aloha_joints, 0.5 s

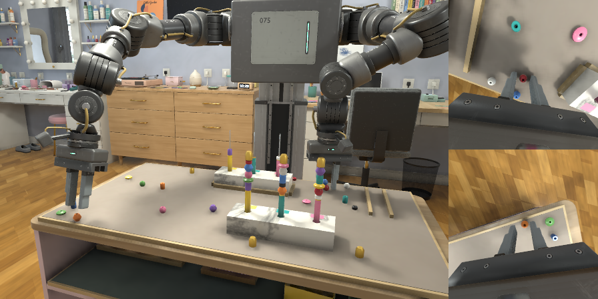R joints 87 30 -125 50 -48 10 -45, 694 -433 57, 24 -7 -97, -26 -97 0, 29. L joints 86 15 -121 111 -62 -14 8, 411 134 29, 0 1 -100, 9 -100 -1, 27. Torso joints 684. Base. Camera 1315 2 355, -95 -16 -25, -17 99 0
[1.500, 0.268, -2.105, 1.940, -1.078, -0.252, 0.143, 0.25, 1.516, 0.521, -2.189, 0.871, -0.831, 0.180, -0.789, 0.26, 0.684, 0.000, 0.000, 0.000]

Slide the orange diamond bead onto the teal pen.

[1.493, 0.267, -2.108, 1.934, -1.075, -0.262, 0.139, 0.10, 1.516, 0.521, -2.189, 0.870, -0.831, 0.180, -0.789, 0.26, 0.684, 0.000, 0.000, 0.001]
